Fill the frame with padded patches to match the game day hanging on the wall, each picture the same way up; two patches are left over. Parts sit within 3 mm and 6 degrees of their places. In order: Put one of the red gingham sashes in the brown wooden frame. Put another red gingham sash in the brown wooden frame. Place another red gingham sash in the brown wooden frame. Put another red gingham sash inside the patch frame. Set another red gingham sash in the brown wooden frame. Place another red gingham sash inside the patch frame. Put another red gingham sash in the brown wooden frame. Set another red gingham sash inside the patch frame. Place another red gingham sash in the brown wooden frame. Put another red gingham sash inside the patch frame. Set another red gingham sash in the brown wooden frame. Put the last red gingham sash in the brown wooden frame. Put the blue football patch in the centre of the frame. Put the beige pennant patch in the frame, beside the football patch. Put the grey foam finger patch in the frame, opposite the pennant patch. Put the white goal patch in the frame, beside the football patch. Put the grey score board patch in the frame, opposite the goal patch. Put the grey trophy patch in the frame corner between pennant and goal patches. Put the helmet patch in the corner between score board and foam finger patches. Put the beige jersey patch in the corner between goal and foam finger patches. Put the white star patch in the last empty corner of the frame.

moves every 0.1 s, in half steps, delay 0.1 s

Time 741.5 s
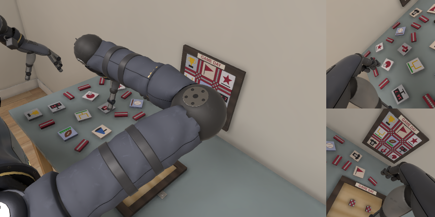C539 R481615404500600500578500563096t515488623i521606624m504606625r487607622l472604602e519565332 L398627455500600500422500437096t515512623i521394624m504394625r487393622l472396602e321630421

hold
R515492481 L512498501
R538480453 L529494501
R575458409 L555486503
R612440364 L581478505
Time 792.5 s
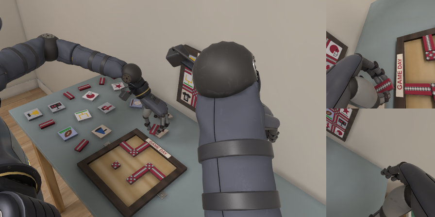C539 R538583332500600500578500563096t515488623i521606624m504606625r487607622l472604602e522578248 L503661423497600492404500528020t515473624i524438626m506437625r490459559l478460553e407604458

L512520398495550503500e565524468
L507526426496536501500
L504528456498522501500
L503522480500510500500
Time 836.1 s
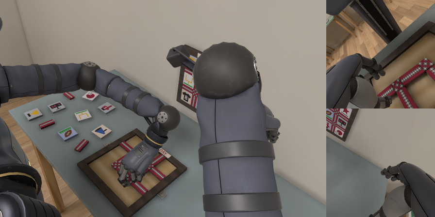C539 R538583332500600500578500563096t515488623i521606624m504606625r487607622l472604602e522578248 L487663373500600498579501562043t515482625i524425626m506425625r490460564l479462558e445612431

L407496570502556500500l500500501e456460553
L405498570501556502500e454432555
L405500572501556502500e451432550
L405502572501556502500e446438547
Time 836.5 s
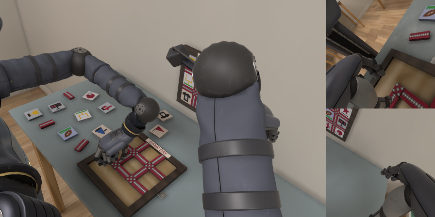C539 R538583332500600500578500563096t515488623i521606624m504606625r487607622l472604602e522578248 L468662388501600499597500526043t515483625i524425626m506424625r490460565l478461559e436603442

L405502572502558500500e446438538
L407504570502556500500e440446537
L417508563500550502500e441470531
L430514551500542502500
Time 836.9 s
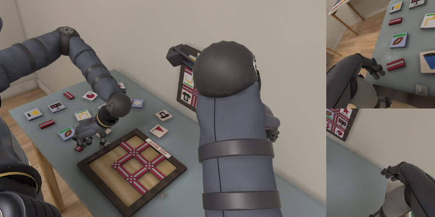C539 R538583332500600500578500563096t515488623i521606624m504606625r487607622l472604602e522578248 L448662403501600500599499485043t515483625i524425626m506424625r490460565l478461559e424591451

L452518536501528502500
L472518522502516500500
L487512509
hold
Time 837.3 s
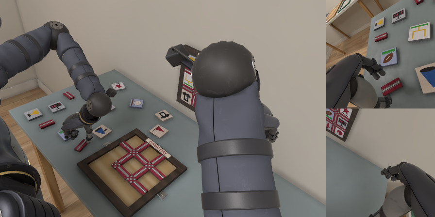C539 R538583332500600500578500563096t515488623i521606624m504606625r487607622l472604602e522578248 L437666411500600500593500463043t515483625i524425626m506424625r490460565l478461559e415591456

hold
hold
L500518500500502502500t500494500i500506500m500505500
L501536502500504502500
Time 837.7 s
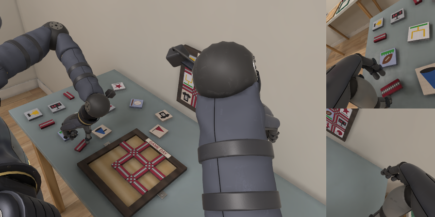C539 R538583332500600500578500563096t515488623i521606624m504606625r487607622l472604602e522578248 L437666412500600500593500463043t515482625i524425626m506425625r490460565l478461559e414591456

L501536502t500494500i500506500m500505500
L500526500t500494500i500506500m500505500
L500516498t500495500i500506500m500505500
Lt500494500i500506500m500505500
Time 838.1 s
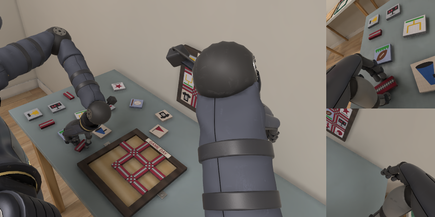C539 R538583332500600500578500563096t515488623i521606624m504606625r487607622l472604602e522578248 L437673412499600500592501461028t515475625i524433626m506431625r490460565l478461559e416595455

L500502500t500494500i500506500m500505500
Lt500497500i500504500m500505500
Lt500497499i500502499m500501499
Lt501492498i499504499m500502499
